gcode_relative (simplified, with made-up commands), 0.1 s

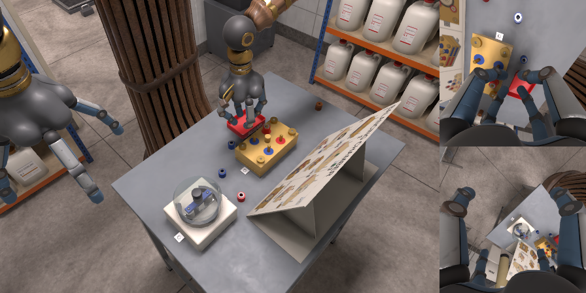R 412 -628 372, 0 0 -100, 10 99 0, 195, tips 0 -110 179, 109 0 179, 0 109 179, -109 0 179. L 470 -152 135, 7 -1 -100, -53 -85 -3, 36, tips 0 28 179, 27 0 179, 0 -27 178, -28 0 179. Base. Camera 868 -686 816, -43 46 -78, 76 65 -5

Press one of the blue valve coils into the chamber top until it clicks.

T2 G91 G1 X-9.3 Y-9.7 Z-18.4 A0.4 B-1.2 C-3.2 S35.7
